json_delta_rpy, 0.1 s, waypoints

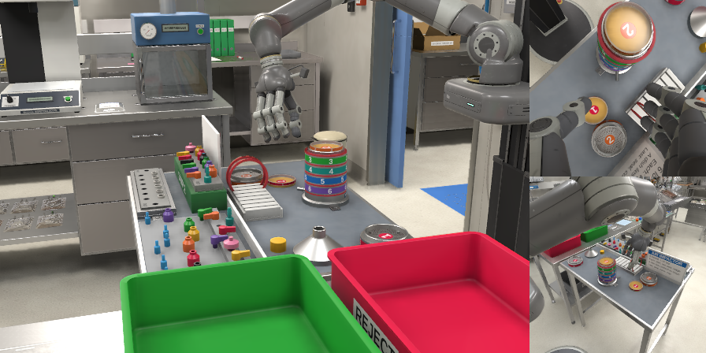R 629 -46 171, -13 33 -93, 68 71 15, 83, tips 0 -54 177, 30 52 179, 0 53 179, -30 51 179. Base. Camera 962 1497 539, -17 -94 -30, -98 18 -1

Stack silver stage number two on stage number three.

{"arm": {"position": {"x": 37.7, "y": -59.1, "z": -35.3}, "rotation": {"roll": -9.1, "pitch": -4.3, "yaw": 8.3}, "grip": 0.79, "thumb": {"thumb_x": 0.0, "thumb_y": -19.0, "thumb_z": -1.0}, "index": {"index_x": 0.0, "index_y": 18.1, "index_z": -1.1}, "middle": {"middle_x": 0.0, "middle_y": 18.1, "middle_z": -1.1}, "ring": {"ring_x": 0.0, "ring_y": 19.6, "ring_z": -1.2}}}
